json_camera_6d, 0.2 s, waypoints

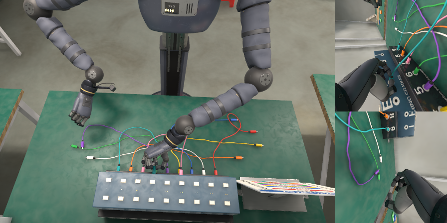R -402 32 947, -69 47 55, 22 86 -47, 10, tips 17 29 106, 18 65 108, 7 43 74, -10 40 66, -21 39 60. L -52 229 824, -6 97 23, 100 6 -1, 2, tips 18 -35 107, 19 -58 108, 7 -45 62, -10 -43 56, -22 -42 51. Base. Camera 1760, 2 -49 -87
{"right": {"position": [-0.402, 0.032, 0.947], "rotation": [0.690, 0.201, 0.696, 0.220, 0.857, -0.466], "gripper": 0.010, "thumb": [0.017, 0.029, 0.106], "index": [0.018, 0.065, 0.108], "middle": [0.007, 0.043, 0.074], "ring": [-0.010, 0.040, 0.066], "little": [-0.021, 0.039, 0.060]}, "left": {"position": [-0.052, 0.229, 0.824], "rotation": [0.026, -0.231, 0.973, 0.998, 0.060, -0.013], "gripper": 0.002, "thumb": [0.018, -0.035, 0.107], "index": [0.019, -0.058, 0.108], "middle": [0.007, -0.045, 0.062], "ring": [-0.010, -0.043, 0.056], "little": [-0.022, -0.042, 0.051]}, "base": [0.000, 0.000, 0.000]}

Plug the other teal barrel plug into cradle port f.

{"right": {"position": [-0.402, 0.033, 0.947], "rotation": [0.690, 0.200, 0.696, 0.220, 0.857, -0.465], "gripper": 0.010, "thumb": [0.017, 0.029, 0.107], "index": [0.018, 0.065, 0.108], "middle": [0.007, 0.044, 0.073], "ring": [-0.010, 0.040, 0.065], "little": [-0.021, 0.039, 0.060]}, "left": {"position": [-0.052, 0.231, 0.823], "rotation": [0.026, -0.230, 0.973, 0.998, 0.059, -0.013], "gripper": 0.000, "thumb": [0.021, -0.055, 0.094], "index": [0.023, -0.039, 0.095], "middle": [0.007, -0.045, 0.062], "ring": [-0.010, -0.043, 0.055], "little": [-0.021, -0.041, 0.051]}, "base": [0.000, 0.000, 0.001]}
